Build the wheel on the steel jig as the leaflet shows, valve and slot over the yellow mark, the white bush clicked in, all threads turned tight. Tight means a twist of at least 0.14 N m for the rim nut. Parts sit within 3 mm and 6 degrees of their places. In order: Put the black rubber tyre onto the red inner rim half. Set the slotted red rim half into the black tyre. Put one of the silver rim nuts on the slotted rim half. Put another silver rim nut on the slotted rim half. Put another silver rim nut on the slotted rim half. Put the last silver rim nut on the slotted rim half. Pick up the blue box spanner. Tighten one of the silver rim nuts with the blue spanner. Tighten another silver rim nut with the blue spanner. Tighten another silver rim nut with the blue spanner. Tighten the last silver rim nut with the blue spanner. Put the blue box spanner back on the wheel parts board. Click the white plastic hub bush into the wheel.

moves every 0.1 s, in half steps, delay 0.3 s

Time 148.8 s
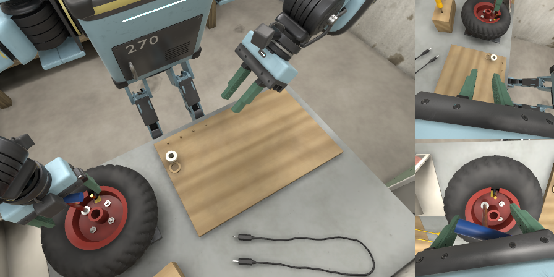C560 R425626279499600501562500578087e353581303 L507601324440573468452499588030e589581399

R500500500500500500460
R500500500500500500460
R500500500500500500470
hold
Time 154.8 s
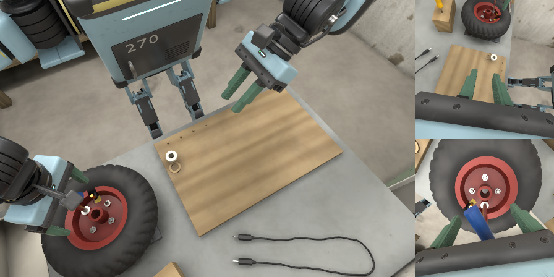C560 R425626279499600500511500401096e353580303 L507601324440573468452499588030e589580399

R500500500500384500500
R500500500498384500500
R500500500498382500500e498498502
R500500500500384500500
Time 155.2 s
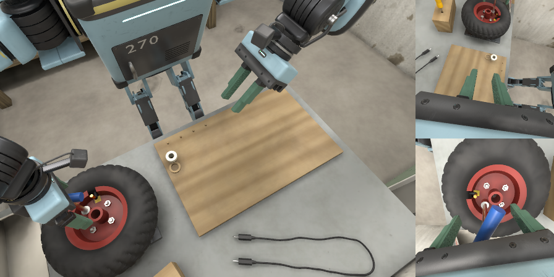C560 R425626279500600501583501444096e353580303 L507601324440573468452499588030e589581399

R500500500500384500500
R500502500500382500500
R500500500498384500500e500498500
R500500500498392500460
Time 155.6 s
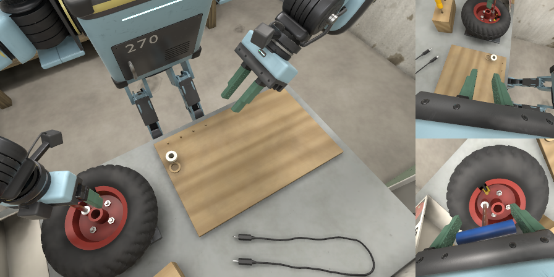C560 R425626279499600501596500527096e353581303 L507601325440573468452499588030e589580399

R500500500500432500460
R500500500500474500460
R500500500500496500460
R500500500500500500460
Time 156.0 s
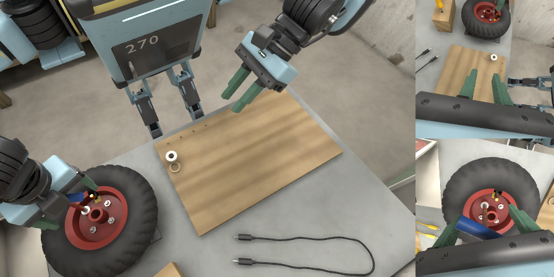C560 R425626279499600501555500584075e353581303 L507601325440573468452499588030e589580399

R500500500500502500460
R500500500500502500468
R500500500500500500500
R500500500500508500500
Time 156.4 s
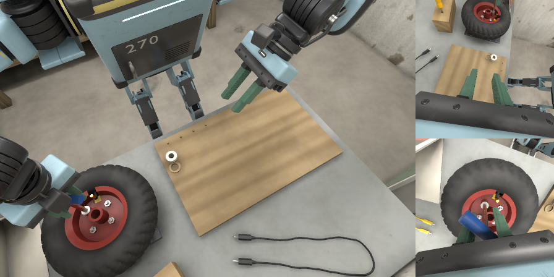C560 R425626279499600501553500585018e353581303 L507601325440573468452499588030e589580399

R500500500500548500500
R500500500500590500500
R500500500500612500500e500498500
R500500500500616500500
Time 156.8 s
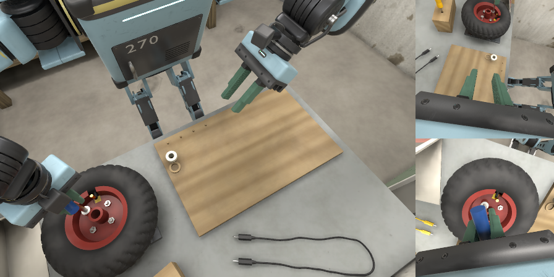C560 R425626279499600500565500576017e353581303 L507601324440573468452499588030e589580399

R500500500500616500500
R500500500500618500500e500496500
R500500500500616500500
R498500500502616500500
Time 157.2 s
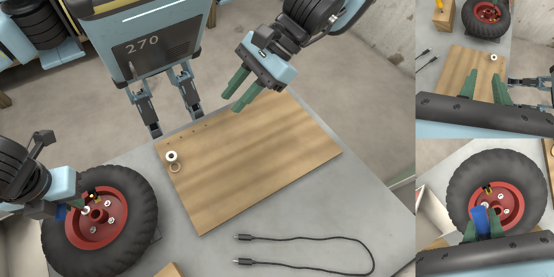C560 R425626279499600500600501502017e353581303 L507601325440573468452499588030e589581399

R498500500502616500500
R500500500500618500500e500494500
R500500500500616500500
R498500500502616500500
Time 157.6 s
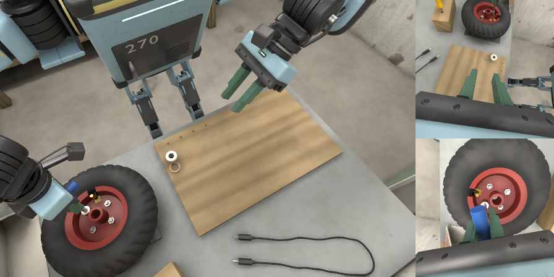C560 R425626279500600500566500425017e353581303 L507601324440573468452499588030e589580399

R498500500502616500500
R500500500502618502500e502494498
R500500500500618502500
R500500500500616500500
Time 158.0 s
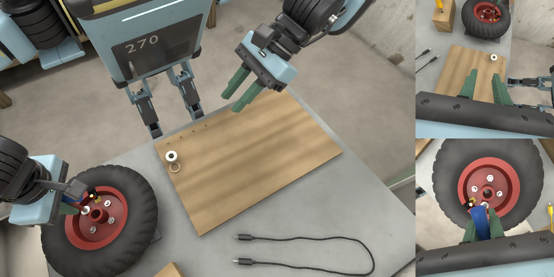C560 R425626279500600500487500401017e353580303 L507601324440573468452499588030e589580399

R498500500500616500500
R498500500500618500500
R500500500500616500500e502496498
R500500500500616500500
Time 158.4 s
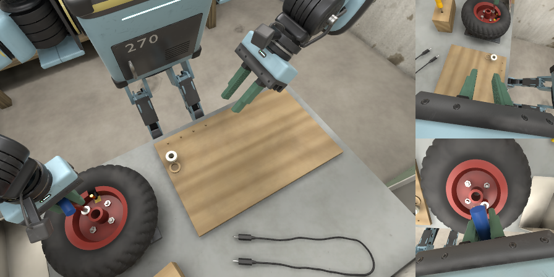C560 R425626279499600500416499446017e353580303 L507601325440573468452499588030e589580399

R500500500500616500500
R500500500500618500500
R500500500500618500500e498492502
R500500500500616500500
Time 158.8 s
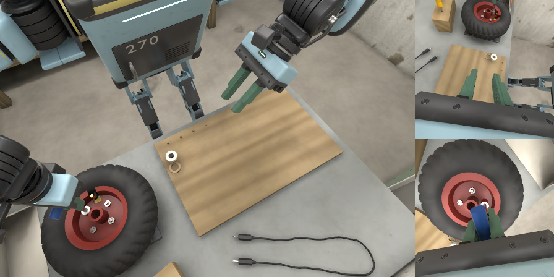C560 R425626279499600500404499529017e353580303 L507601324440573468452499588030e589581399

R498500500500616500500
R500502500500608500500
R500500500500570500500
hold
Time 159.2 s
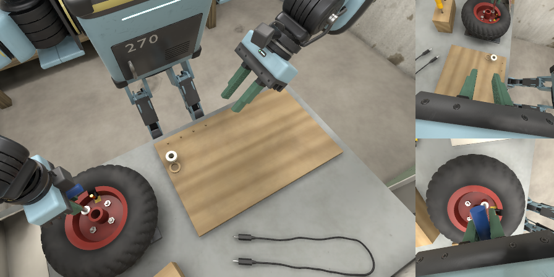C560 R425626279499600501460499592017e353579303 L507601325440573468452499588030e589580399

R500500500500504500500
hold
R500500500500500500540
R500500500500500500540
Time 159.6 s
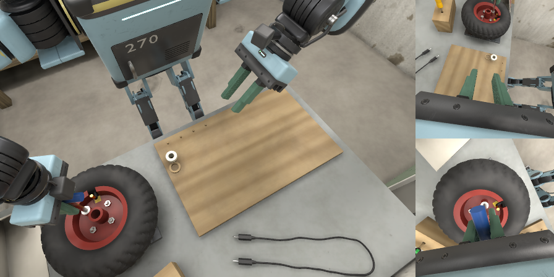C560 R425626279499600501490499600017e353579303 L507601324440573468452499588030e589580399

R500500500500500500540
R500500500500500500527
hold
hold
R500500500500492500532
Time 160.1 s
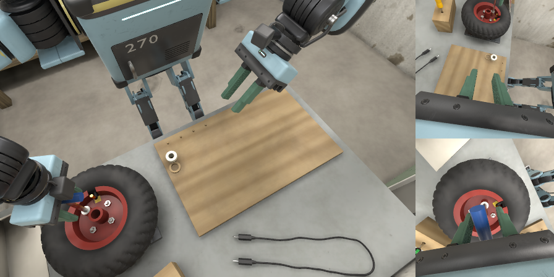C560 R425626279499600501490499600059e353579303 L507601324440573468452499588030e589580399

R500500500500452500500
R500500500500408500500e500494500
R500500500500388500500
R500500500500384500500
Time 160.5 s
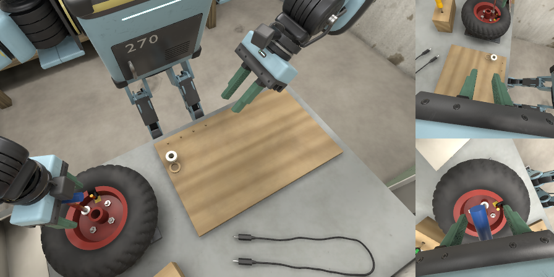C560 R425626279499600501484499599085e353580303 L507601324440573468452499588030e589580399

R498502500500382500500
R500500500500382500500
R500498500500384500500
R500500500500384500500e500494500
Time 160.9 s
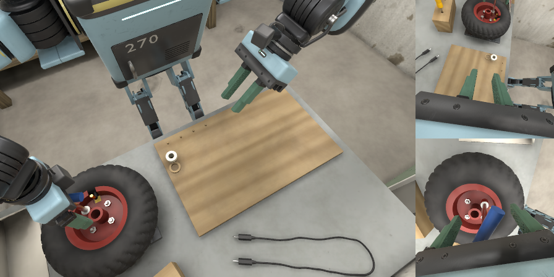C560 R425626279499600501417498555096e353580303 L507601325440573468452499588030e589580399

R500500500500384500500
R500500500498384500500
R500500500498382500500
R500500500500384500500
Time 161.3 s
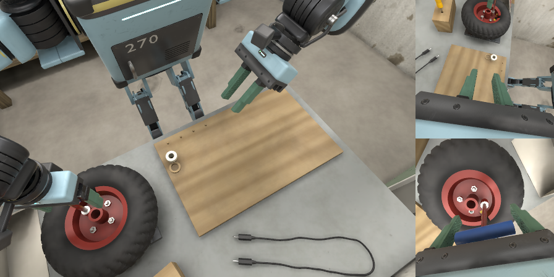C560 R425626279499600501404499473096e353579303 L507601324440573468452499588030e589580399

R500500500500384502500e502498498
R500500500500384500500
R500500500500384500500
R500500500500384500500
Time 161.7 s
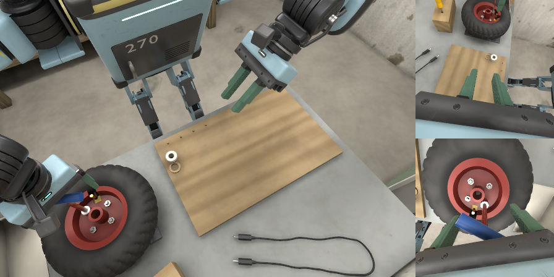C560 R425626279499600500458500409096e353580303 L507601324440573468452499588030e589580399

R500500500500384500500e500496500
R500500500498384500500
R500500500498384500500
R500500500500384500500
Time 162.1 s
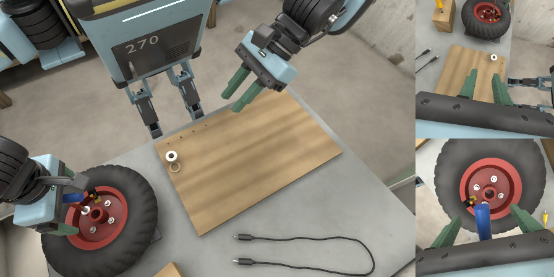C560 R425626279499600501542501409096e353580303 L507601325440573468452499588030e589580399

R500500500500382500500
R500500500500384500500e500496500
R500500500498384500500
R500500500498384500500
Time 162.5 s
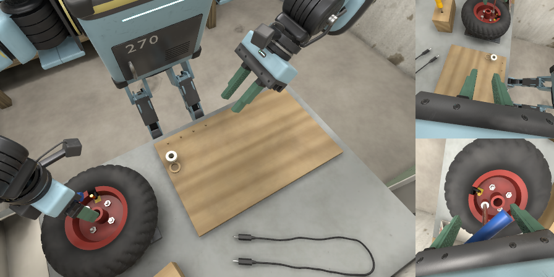C560 R425626279500600501596501473096e353581303 L507601325440573468452499588030e589580399

R500502500500382500500
R500500500500390500460
R500500500500432500460e500496500
R500500500500474500460
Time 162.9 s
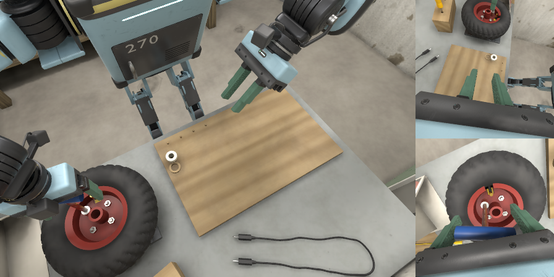C560 R425626279499600500583500556096e353581303 L507601325440573468452499588030e589580399

R500498500500496500460
R500500500500502500460
R500500500500502500460
R500500500500500500468
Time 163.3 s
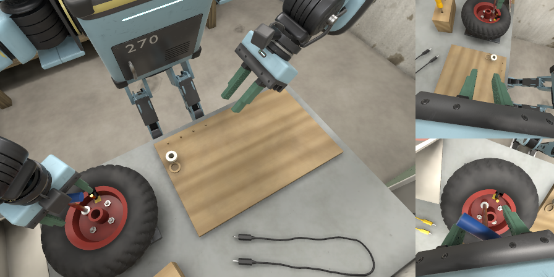C560 R425626279499600501553500585053e353581303 L507601325440573468452499588030e589580399

hold
R500500500500508500500
R500500500500548500500
R500500500500592500500
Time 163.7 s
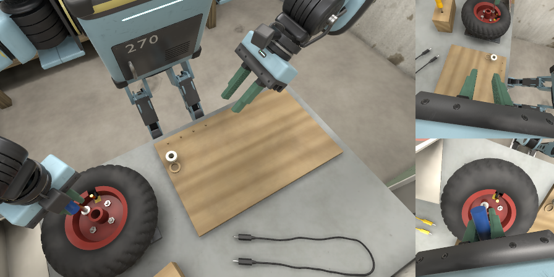C560 R425626279499600501553500585017e353581303 L507601325440573468452499588030e589580399

R500500500500612500500
R500500500500616500500e500494500
R500500500500616500500
R500500500500616500500
